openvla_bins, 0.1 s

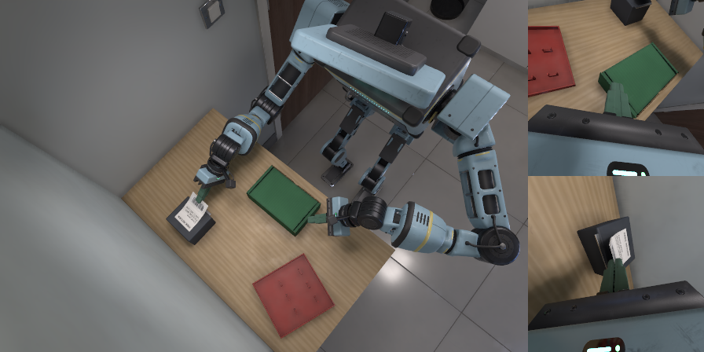R -213 76 1203, -47 78 42, -50 17 -85, 0. L 153 138 1129, -69 18 71, 0 -97 24, 0. Base. Camera 2040, -10 -35 -93

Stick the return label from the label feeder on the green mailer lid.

127 123 114 128 127 125 0 128 128 128 128 128 128 0 128 128 128
